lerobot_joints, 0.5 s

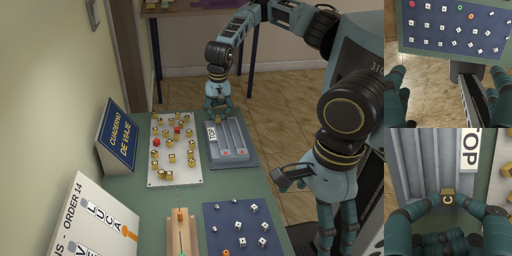R joints 109 80 -122 128 -96 78 -125, 363 -305 928, -1 -1 -100, 99 -14 -1, 15, tips 19 -16 131, 19 15 131, -19 -19 81, -19 12 105. L joints 127 69 -109 128 -70 95 -32, 360 241 1091, 0 0 -100, 0 -100 0, 112, tips 19 66 131, 19 -66 131, -19 -66 131, -19 66 131. Torso joints 724. Base. Camera 607 480 1504, -15 -77 -62, -98 21 -3
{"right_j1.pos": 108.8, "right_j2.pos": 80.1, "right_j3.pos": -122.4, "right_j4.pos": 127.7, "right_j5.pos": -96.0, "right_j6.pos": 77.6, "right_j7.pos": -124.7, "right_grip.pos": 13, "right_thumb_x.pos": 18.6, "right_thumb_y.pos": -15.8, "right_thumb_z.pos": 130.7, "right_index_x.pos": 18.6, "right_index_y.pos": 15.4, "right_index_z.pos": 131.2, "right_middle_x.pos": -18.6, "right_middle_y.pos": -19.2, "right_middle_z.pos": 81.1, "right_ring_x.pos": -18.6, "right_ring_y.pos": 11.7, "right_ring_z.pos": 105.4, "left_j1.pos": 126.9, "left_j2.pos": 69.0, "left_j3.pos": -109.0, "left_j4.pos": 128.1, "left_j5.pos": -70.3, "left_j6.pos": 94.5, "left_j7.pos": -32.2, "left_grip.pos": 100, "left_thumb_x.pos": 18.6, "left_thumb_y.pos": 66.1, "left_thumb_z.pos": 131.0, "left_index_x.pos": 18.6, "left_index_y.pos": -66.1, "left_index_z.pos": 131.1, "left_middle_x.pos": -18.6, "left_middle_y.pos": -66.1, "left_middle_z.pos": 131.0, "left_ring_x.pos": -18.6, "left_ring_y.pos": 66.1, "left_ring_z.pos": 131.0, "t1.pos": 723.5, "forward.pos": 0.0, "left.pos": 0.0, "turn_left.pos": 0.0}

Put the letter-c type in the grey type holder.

{"right_j1.pos": 107.8, "right_j2.pos": 79.9, "right_j3.pos": -122.8, "right_j4.pos": 127.4, "right_j5.pos": -97.0, "right_j6.pos": 76.3, "right_j7.pos": -124.6, "right_grip.pos": 16, "right_thumb_x.pos": 18.6, "right_thumb_y.pos": -20.8, "right_thumb_z.pos": 130.7, "right_index_x.pos": 18.6, "right_index_y.pos": 22.3, "right_index_z.pos": 131.1, "right_middle_x.pos": -18.6, "right_middle_y.pos": -21.6, "right_middle_z.pos": 84.7, "right_ring_x.pos": -18.6, "right_ring_y.pos": 19.7, "right_ring_z.pos": 95.3, "left_j1.pos": 126.9, "left_j2.pos": 69.0, "left_j3.pos": -109.0, "left_j4.pos": 128.1, "left_j5.pos": -70.3, "left_j6.pos": 94.5, "left_j7.pos": -32.2, "left_grip.pos": 100, "left_thumb_x.pos": 18.6, "left_thumb_y.pos": 66.1, "left_thumb_z.pos": 131.0, "left_index_x.pos": 18.6, "left_index_y.pos": -66.1, "left_index_z.pos": 131.1, "left_middle_x.pos": -18.6, "left_middle_y.pos": -66.1, "left_middle_z.pos": 131.0, "left_ring_x.pos": -18.6, "left_ring_y.pos": 66.1, "left_ring_z.pos": 131.0, "t1.pos": 723.6, "forward.pos": 0.0, "left.pos": 0.0, "turn_left.pos": 0.0}
